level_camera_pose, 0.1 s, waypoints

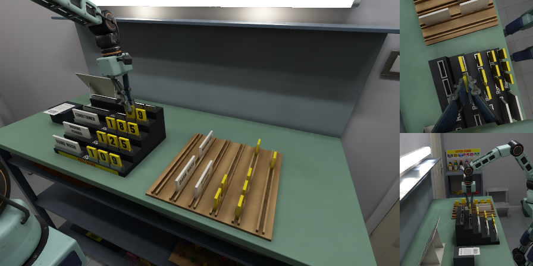R -267 324 706, 15 99 -7, -40 -1 -92, 7. Base. Camera 505, 0 53 85, 100 -1 0
R433581427515599493460499408007 B500500500

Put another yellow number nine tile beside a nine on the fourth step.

R433583427515599493460499408000
